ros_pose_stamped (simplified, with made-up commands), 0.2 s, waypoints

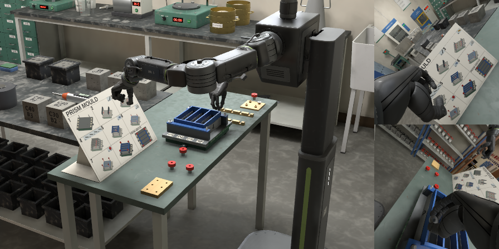R 351 -44 940, -1 -1 -100, 25 97 -2, 13, tips 12 26 104, 20 50 106, 5 52 105, -9 35 47, -18 35 43. L 533 404 1080, 0 -1 -100, -97 26 0, 11, tips 14 -23 91, 14 -56 92, 6 -37 62, -8 -34 56, -18 -33 50. Base. Camera -555 1891 1815, 44 -80 -41, -88 -48 -1
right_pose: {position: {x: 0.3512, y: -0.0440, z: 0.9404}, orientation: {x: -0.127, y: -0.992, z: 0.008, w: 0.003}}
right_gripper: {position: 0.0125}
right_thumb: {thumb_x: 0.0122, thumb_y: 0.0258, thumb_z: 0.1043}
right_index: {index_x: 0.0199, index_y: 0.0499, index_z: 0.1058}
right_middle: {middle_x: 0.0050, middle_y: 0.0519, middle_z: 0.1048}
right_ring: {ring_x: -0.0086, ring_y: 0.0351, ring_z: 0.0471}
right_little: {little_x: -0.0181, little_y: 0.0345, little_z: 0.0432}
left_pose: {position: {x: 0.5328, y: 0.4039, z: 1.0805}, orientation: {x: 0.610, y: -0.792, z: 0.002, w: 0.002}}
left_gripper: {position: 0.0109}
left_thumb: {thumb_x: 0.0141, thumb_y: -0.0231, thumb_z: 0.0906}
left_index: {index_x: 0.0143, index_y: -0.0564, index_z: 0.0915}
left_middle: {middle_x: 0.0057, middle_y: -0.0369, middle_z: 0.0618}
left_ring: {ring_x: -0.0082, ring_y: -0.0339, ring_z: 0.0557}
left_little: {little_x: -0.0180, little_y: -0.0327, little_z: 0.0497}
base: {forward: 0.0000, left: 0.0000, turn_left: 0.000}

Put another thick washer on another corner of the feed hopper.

right_pose: {position: {x: 0.3477, y: 0.0309, z: 0.9373}, orientation: {x: -0.129, y: -0.992, z: 0.004, w: 0.002}}
right_gripper: {position: 0.0000}
right_thumb: {thumb_x: 0.0131, thumb_y: 0.0350, thumb_z: 0.1019}
right_index: {index_x: 0.0188, index_y: 0.0443, index_z: 0.1035}
right_middle: {middle_x: 0.0050, middle_y: 0.0482, middle_z: 0.1033}
right_ring: {ring_x: -0.0083, ring_y: 0.0349, ring_z: 0.0471}
right_little: {little_x: -0.0178, little_y: 0.0346, little_z: 0.0433}
left_pose: {position: {x: 0.5327, y: 0.4041, z: 1.0804}, orientation: {x: 0.610, y: -0.792, z: 0.002, w: 0.001}}
left_gripper: {position: 0.0112}
left_thumb: {thumb_x: 0.0142, thumb_y: -0.0232, thumb_z: 0.0906}
left_index: {index_x: 0.0143, index_y: -0.0566, index_z: 0.0916}
left_middle: {middle_x: 0.0057, middle_y: -0.0370, middle_z: 0.0619}
left_ring: {ring_x: -0.0082, ring_y: -0.0340, ring_z: 0.0553}
left_little: {little_x: -0.0178, little_y: -0.0327, little_z: 0.0498}
base: {forward: -0.0001, left: 0.0000, turn_left: 0.000}
